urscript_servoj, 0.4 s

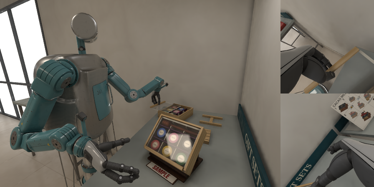R joints -34 3 34 142 32 -36 88, 349 -387 208, 90 41 -17, 35 -90 -27, 96, tips 15 -12 123, 21 106 124, 4 106 125. L joints 40 -2 41 84 -49 -106 88, 431 485 69, 26 -12 -96, 70 -66 27, 10, tips 15 -32 124, 21 -57 125, 4 -57 125. Torso joints 402. Base. Camera 438 -752 499, -13 96 -26, 99 12 -5
servoj([-0.5957, 0.0571, 0.5873, 2.4747, 0.5586, -0.6297, 1.5419]) # right
rq_move(0) # right
set_thumb([0.015, -0.012, 0.123]) # right
set_index([0.021, 0.106, 0.124]) # right
set_middle([0.004, 0.106, 0.125]) # right
servoj([0.7055, -0.0332, 0.7227, 1.4616, -0.8486, -1.8444, 1.5394]) # left
rq_move(228) # left
set_thumb([0.015, -0.032, 0.124]) # left
set_index([0.021, -0.057, 0.125]) # left
set_middle([0.004, -0.057, 0.125]) # left
set_torso([0.402])
set_base([0.000, 0.000, 0.0000])

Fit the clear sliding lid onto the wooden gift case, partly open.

servoj([-0.5969, 0.0574, 0.5883, 2.4756, 0.5600, -0.6294, 1.5423]) # right
servoj([0.7094, -0.0269, 0.6538, 1.4221, -0.8061, -1.8758, 1.6290]) # left
rq_move(255) # left
set_thumb([0.015, -0.047, 0.119]) # left
set_index([0.021, -0.049, 0.122]) # left
set_middle([0.004, -0.053, 0.124]) # left
set_base([0.000, 0.000, -0.0003])
